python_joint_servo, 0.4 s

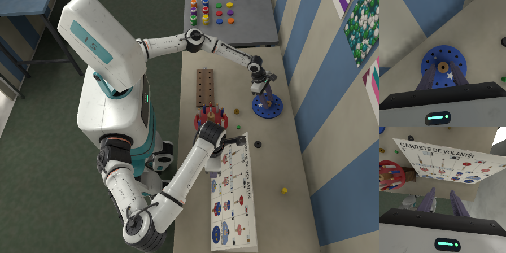R joints 134 55 -112 114 -62 94 60, 379 -249 315, 0 0 -100, -8 -100 0, 48. L joints 82 22 -108 43 108 -46 -19, 702 195 33, 35 -24 -91, -58 -82 0, 48. Torso joints 369. Base. Camera 358 -588 1226, -5 49 -87, 100 -4 -8
right.servo_j([2.333, 0.960, -1.949, 1.992, -1.087, 1.646, 1.047])
right.gripper.move(0.048)
left.servo_j([1.426, 0.385, -1.877, 0.757, 1.888, -0.806, -0.332])
left.gripper.move(0.048)
torso.move(0.369)
base.move(0.000, 0.000, 0.000)

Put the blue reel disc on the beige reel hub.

left.servo_j([1.416, 0.381, -1.874, 0.748, 1.886, -0.800, -0.338])
left.gripper.move(0.024)
